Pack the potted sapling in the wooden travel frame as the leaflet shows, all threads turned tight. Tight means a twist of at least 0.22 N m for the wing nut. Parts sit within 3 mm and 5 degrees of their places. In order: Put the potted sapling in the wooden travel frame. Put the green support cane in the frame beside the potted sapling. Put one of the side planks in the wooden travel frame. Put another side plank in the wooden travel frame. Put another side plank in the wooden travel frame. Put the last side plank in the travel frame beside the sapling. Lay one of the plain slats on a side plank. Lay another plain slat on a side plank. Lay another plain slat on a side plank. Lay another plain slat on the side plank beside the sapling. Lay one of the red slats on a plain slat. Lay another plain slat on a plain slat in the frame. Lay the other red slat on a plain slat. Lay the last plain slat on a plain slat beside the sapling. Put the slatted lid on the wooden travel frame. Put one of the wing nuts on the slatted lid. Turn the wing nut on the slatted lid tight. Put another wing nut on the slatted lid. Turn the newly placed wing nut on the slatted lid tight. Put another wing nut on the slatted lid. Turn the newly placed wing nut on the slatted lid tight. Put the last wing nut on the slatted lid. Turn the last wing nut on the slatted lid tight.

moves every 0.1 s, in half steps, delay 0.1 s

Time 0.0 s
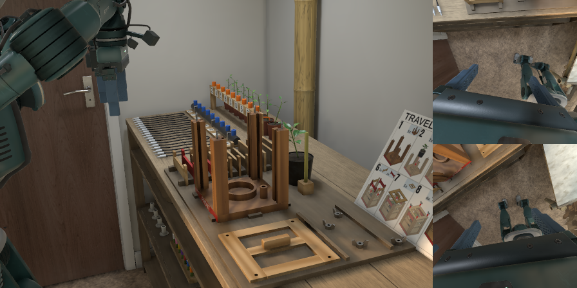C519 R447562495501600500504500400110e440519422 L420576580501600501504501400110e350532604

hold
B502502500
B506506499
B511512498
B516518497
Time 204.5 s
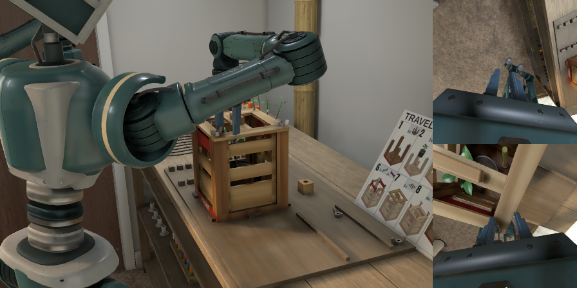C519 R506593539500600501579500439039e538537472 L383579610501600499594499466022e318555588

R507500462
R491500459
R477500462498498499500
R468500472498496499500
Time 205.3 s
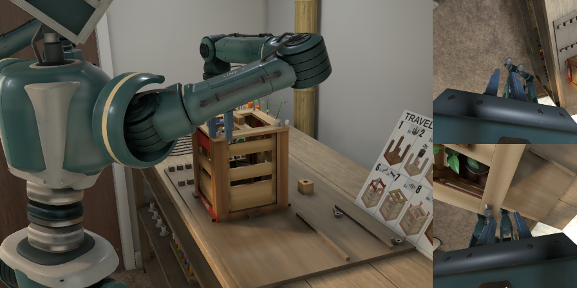C519 R498593531501600500581499441038e538536469 L383579610501600500594499466022e318555588

R493500538500498500500
R509500541500496500500e494492530
R523500538
R531498532502498501500
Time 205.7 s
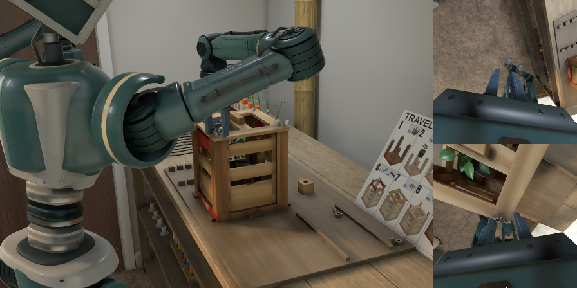C519 R499593539501600500582499443039e537535475 L383579610501600500594499466022e318555588

R536500517
R538500501
R531500484500498500500
R523500472
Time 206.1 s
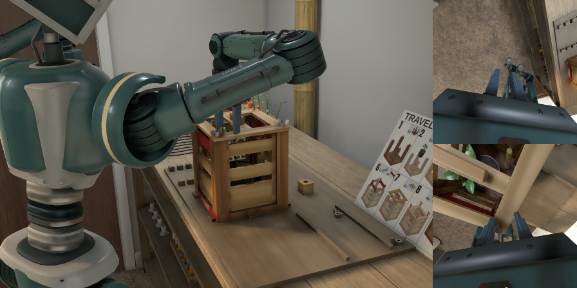C519 R506593540500600501583500444039e538537472 L383579610501600499594499466022e318555588

R509500463
R496500458500498500500
R480500461
R468500470498498499500
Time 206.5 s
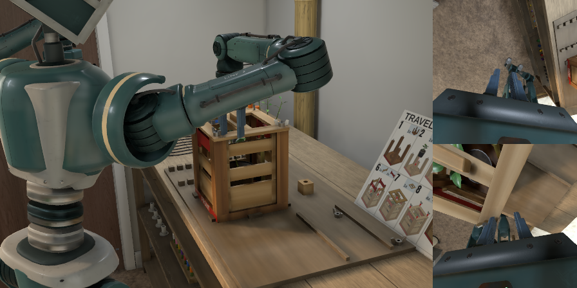C519 R506593532500600501583500445039e539539465 L383579610501600499594499466022e318555588

R463500485498496499500e496486505
R464500500
R469500515500498500500
R476500525
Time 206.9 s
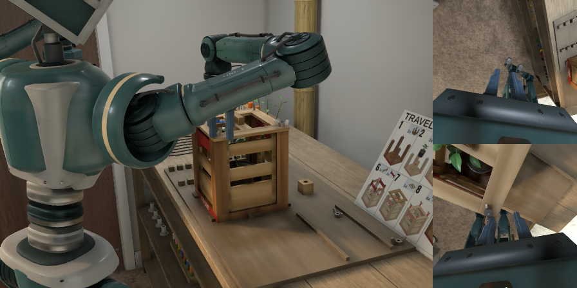C519 R499593531501600500584499446038e538536468 L383579610501600499594499466022e318555588

R494500536500498500500
R506500538500498500462
R503500529502498501500
R496500518
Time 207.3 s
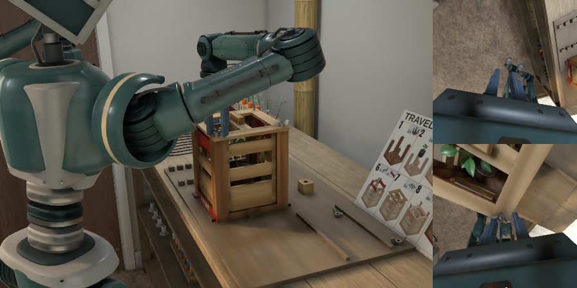C519 R498593538501600500585499448024e537535475 L383579610501600500594499466022e318555588

R497500509
R501500503500506500500
R499500502500538500500
R501500503500570500500e495484496
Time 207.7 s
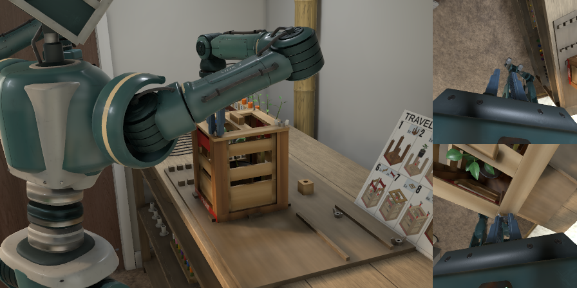C519 R497593539501600500579500438015e537535476 L383579610501600500594499466022e318555588

R502500501500586500500
R502500501500590500500
R502500501501590498500
R500500500501584498500e492480499
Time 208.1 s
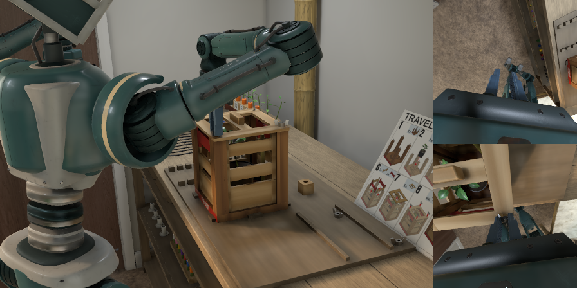C519 R497593539500600500526500403015e536532476 L383579610501600500594499466022e318555588

R500500500501556498500
hold
hold
hold
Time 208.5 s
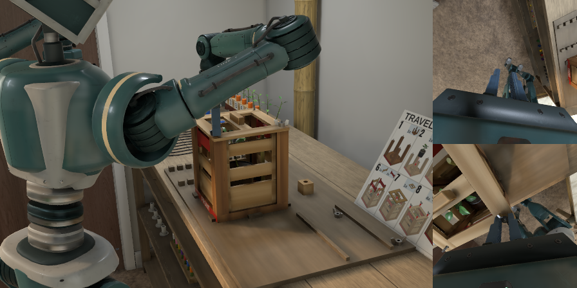C519 R497593539501600500504500400016e535530475 L383579610501600500594499466022e318555588

R500500500500492500514
R500500500500484500500
R500500500500488500500
R500496500
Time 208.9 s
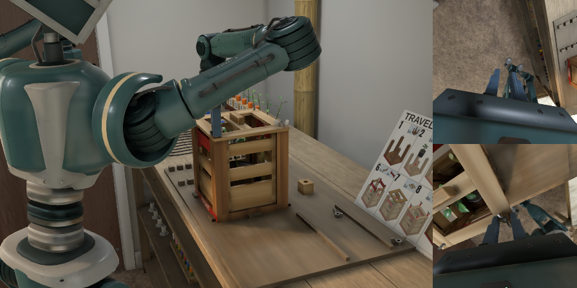C519 R497593539501600500511500401030e535531475 L383579610501600499594499466022e318555588

R500482500
R502468501
R509466499
R521474495
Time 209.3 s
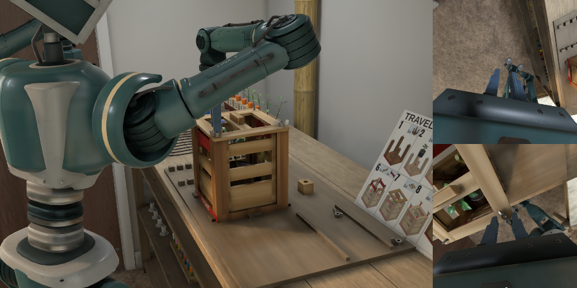C519 R498588539501600500511500401030e535529474 L383579610501600499594499466022e318555588

R545484486
R571492479
R595500472
R607508468e512530430
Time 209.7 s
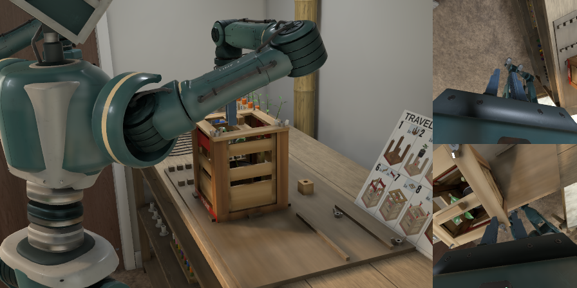C519 R512585534500600500511500401030e537534464 L383579610501600499594499466022e318555588

R613516464500500500500
R613522464
R608534464
R606544463
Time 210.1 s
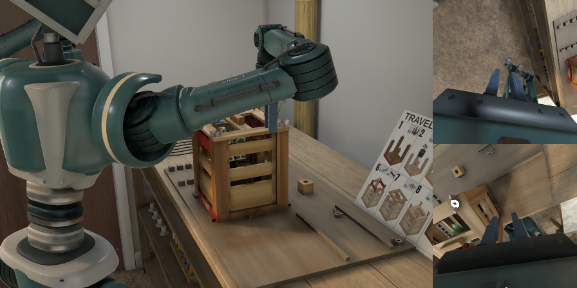C519 R536590526500600501511501401030e539542451 L383579610501600499594499466022e318555588

R602552464
R598558463e499526472
R596564464
R592568467
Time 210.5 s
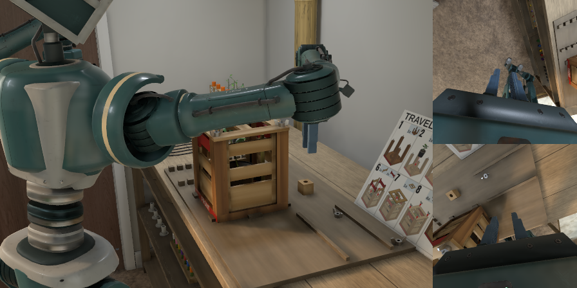C519 R558603517500600500511500401030e539549445 L383579610501600499594499466022e318555588

R590572466
R589572466503500499500
R588574468
R588574468
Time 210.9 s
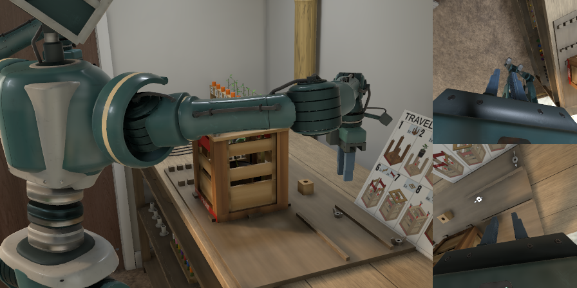C519 R577619509500600501511501401030e540554445 L383579610501600500594499466022e318555588

R589574470e509512535
R588574472
R581570476
R569566480
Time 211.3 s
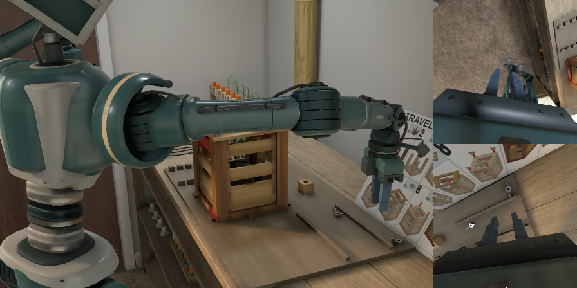C519 R596635502500600501511501401030e542559454 L383579610501600500594499466022e318555588

R549552488
R527538495
R510518501
R504506501
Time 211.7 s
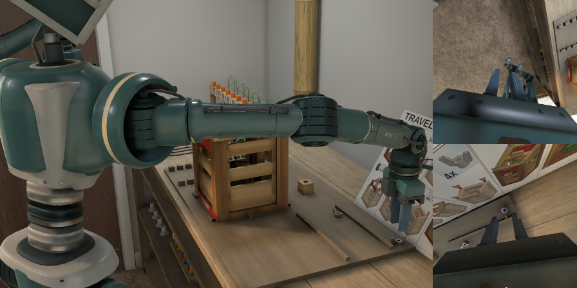C519 R603643499500600501511501401030e543564461 L383579610501600500594499466022e318555588

hold
hold
hold
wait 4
R498514499
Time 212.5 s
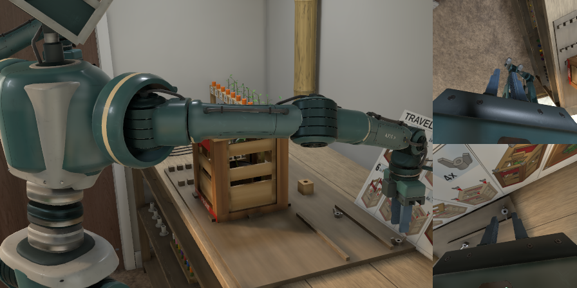C519 R603643500501600501511501401030e543564461 L383579610501600499594499466022e318555588

R498530499
R500538500503498499500
R500536500
R500532500
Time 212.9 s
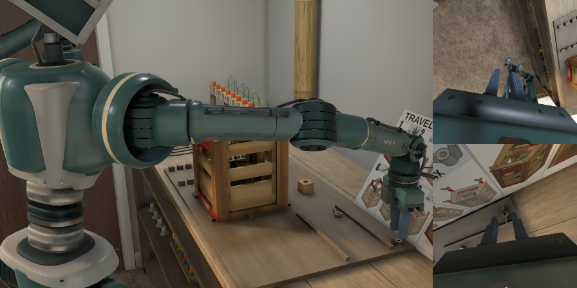C519 R603649500501600502512502401030e543568463 L383579610501600499594499466022e318555588

R500528500500500500471
R500518500
hold
hold
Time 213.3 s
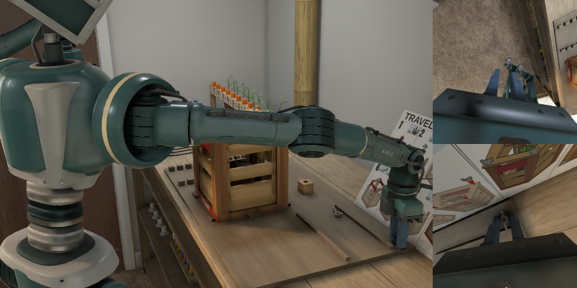C519 R603654500501600502512502401017e542571464 L383579610501600499594499466022e318555588

R500496500
R500480500
R499464502
R492454510e502466488
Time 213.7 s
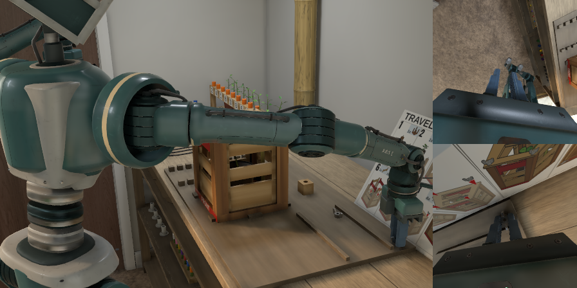C519 R603651500501600502512502401016e542568462 L383579610501600499594499466022e318555588

R484450522
R467444546
R451442567
R442440579498498499500
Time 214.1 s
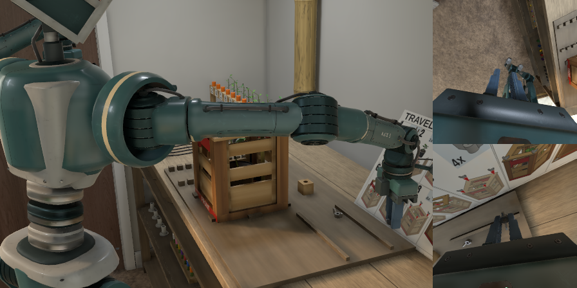C519 R598640507501600502512502401016e543560460 L383579610501600500594499466022e318555588

R440440585498494499500
R443444584500492500500e498470529
R447448577499492502500e496468537
R449450571499492502500
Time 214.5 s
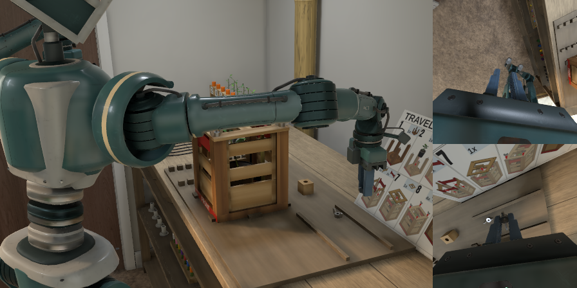C519 R586628525502600502516501401016e542554466 L383579610501600499594499466022e318555588

R452452570500492500500
R455454567500492500500
R456456563500492500500
R456456563500492500500
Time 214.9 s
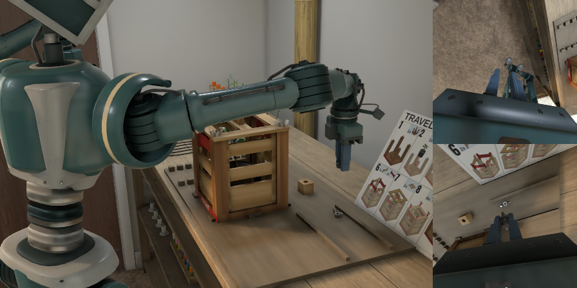C519 R576617540501600501522501403016e541549475 L383579610501600500594499466022e318555588

R455458561499492502500e488476547
R455458561499492502500e485474550
R455458561500492500500
R455456562500492500500
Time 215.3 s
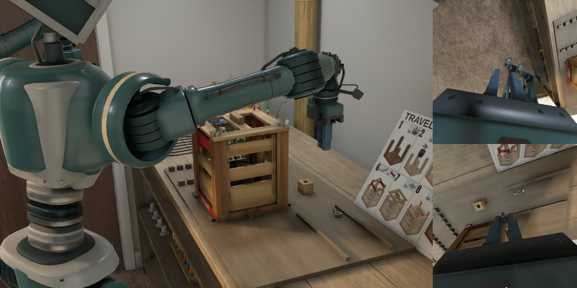C519 R566608554501600501528501404016e538545485 L383579610501600500594499466022e318555588

R452456564500492500500
R448456564500492500500
R443456565500492500500
R438454567500492500500e463480561
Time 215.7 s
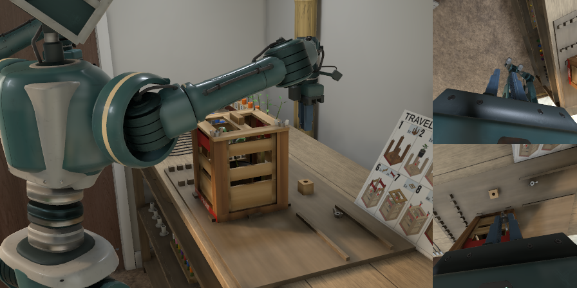C519 R555598568501600501534500406016e533541497 L383579610501600500594499466022e318555588

R435454570500492500500e456478565
R428454572500492500500e448482569
R423458574500494500500e440488572
R421464572500496500500e435494570
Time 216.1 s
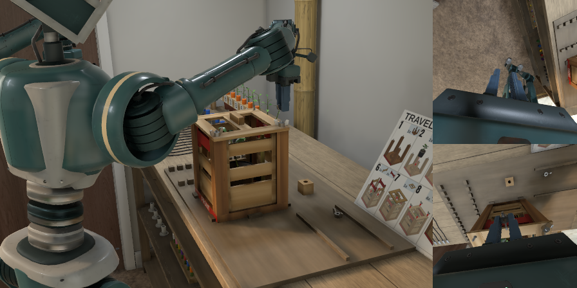C519 R541588583501600500539500408016e522538513 L383579610501600500594499466022e318555588

R427474563e437500565
R445492546e452506547
R467506528
R485508512
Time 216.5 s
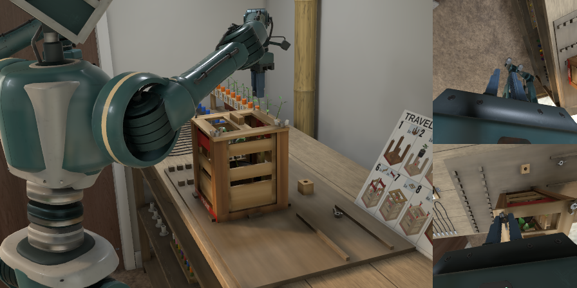C519 R527584596501600500541500409016e511538523 L383579610501600500594499466022e318555588

hold
R500500500
hold
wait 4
R500508500
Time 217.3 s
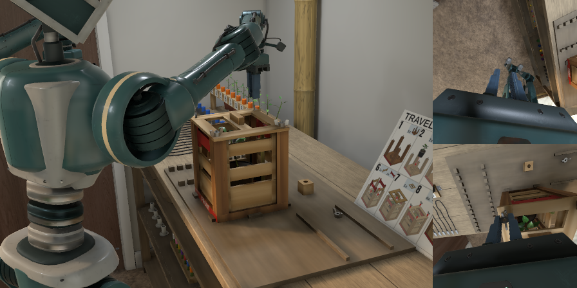C519 R526584597501600500541500409016e511539524 L383579610501600499594499466022e318555588

R501518498501500503500
R499522497
R499520497
R498520499
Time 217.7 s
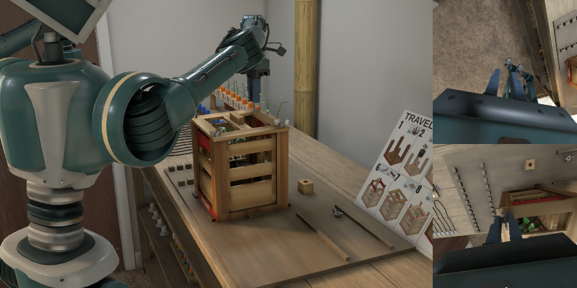C519 R526589596499600501541501409016e513540522 L383579610501600499594499466022e318555588

R500518500
R500512500
R500504500
hold
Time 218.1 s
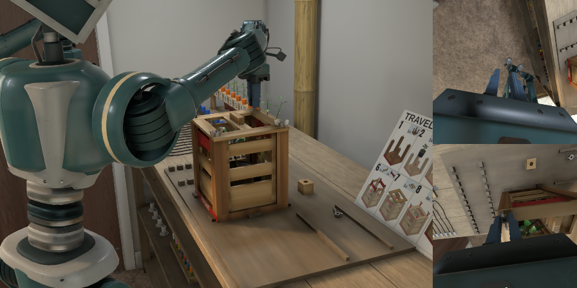C519 R526591596499600501540501409016e514541522 L383579610501600499594499466022e318555588

hold
R502508501
R502514501500508500500
R504510501500546500500
R502504501500578500523e497494503
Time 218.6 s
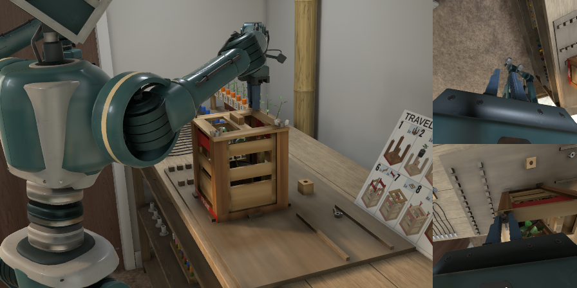C519 R526593596499600501527501404016e514542522 L383579610501600500594499466022e318555588

R504502501500560500500
R502502501500524500500
R500500500
hold
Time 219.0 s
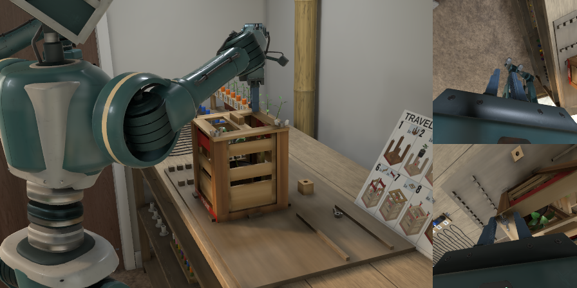C519 R526593596500600501500501400039e514541522 L383579610501600499594499466022e318555588

hold
R503500499
R518500491500498500500
R532500482
R531500473499498502500
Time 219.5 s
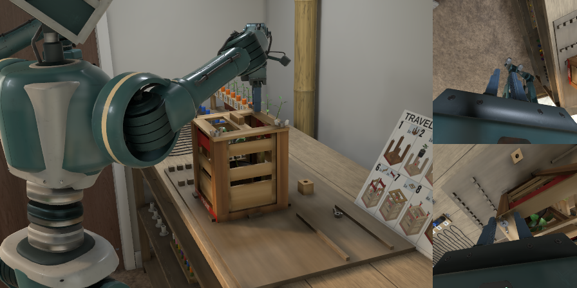C519 R530593594500600501501501400039e516541521 L383579610501600499594499466022e318555588

R521500469500498500500
R505500468500498500500
R493500466500498500500
R477500470
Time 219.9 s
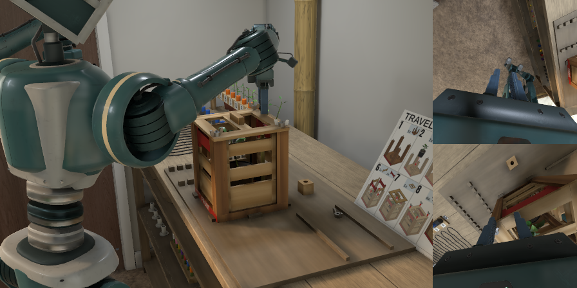C519 R531593588499600501503501400039e522539513 L383579610501600499594499466022e318555588

R465498479500496500500e509480480
R458498494
R455498507
R463500521499496502500
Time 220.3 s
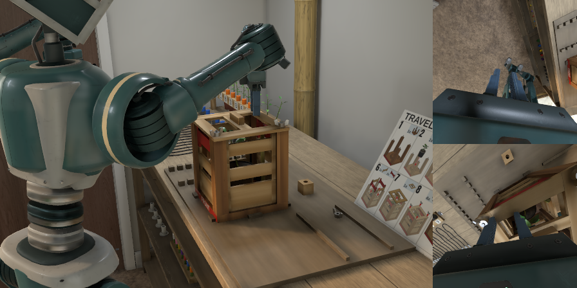C519 R523593586500600501505501400039e522536511 L383579610501600499594499466022e318555588

R479500529
R494500534
R507500534500498500500
R523500530500496500500
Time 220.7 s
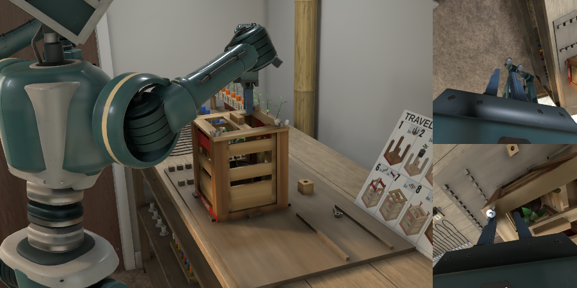C519 R521593592499600501506501400039e518539518 L383579610501600500594499466022e318555588

R537500522
R543502509501498498500
R546502495501498498500
R538502482
